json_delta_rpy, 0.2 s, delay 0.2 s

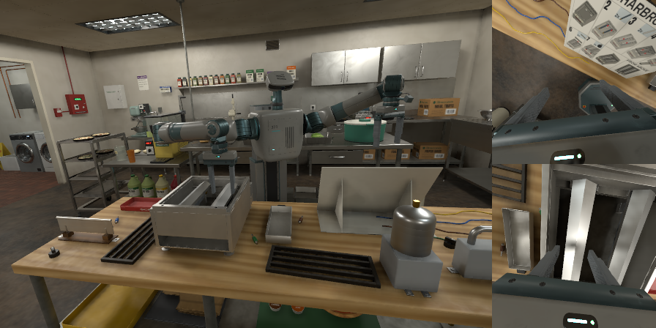R 468 -448 180, 0 0 -100, -49 -87 0, 72. L 546 318 311, 0 0 -100, 10 -99 0, 128. Base. Camera 1389 -623 553, -92 28 -27, 31 95 -6

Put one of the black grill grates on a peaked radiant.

{"right": {"position": {"x": 41.3, "y": 27.2, "z": 3.5}, "rotation": {"roll": 1.5, "pitch": -0.5, "yaw": -11.4}, "grip": 0.63}}
